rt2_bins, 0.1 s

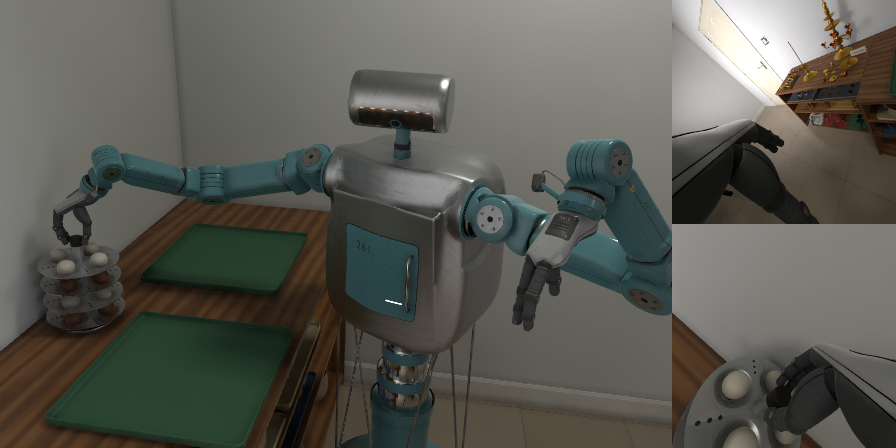R 516 -646 225, -1 0 -100, 50 -87 0, 33, tips 15 23 124, 21 71 126, 4 71 126. L 358 440 402, 0 0 -100, -100 0 0, 96, tips 15 12 123, 21 -106 124, 4 -106 125. Base. Camera 1150 709 841, -71 -59 -38, -65 76 2

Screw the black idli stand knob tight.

0 128 128 129 129 128 157 167 128 128 128 128 128 128 128 128 128 128 128 128 128 128 128 0 128 128 128 128 128 128 128 128 128 128 128 128
